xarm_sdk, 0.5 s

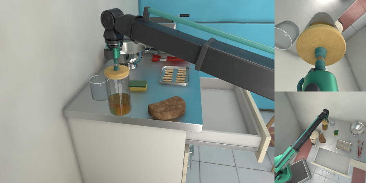R 873 375 1109, 3 1 -100, -99 -16 -4, 0. Camera 178 695 1440, 75 -44 -50, -53 -85 -4
arm.set_servo_cartesian([872.8, 375.0, 1109.3, -177.9, 0.4, -80.5])
arm.set_gripper_position(0)

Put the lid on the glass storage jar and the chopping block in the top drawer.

arm.set_servo_cartesian([873.1, 376.1, 1096.2, -177.5, 0.1, -80.5])
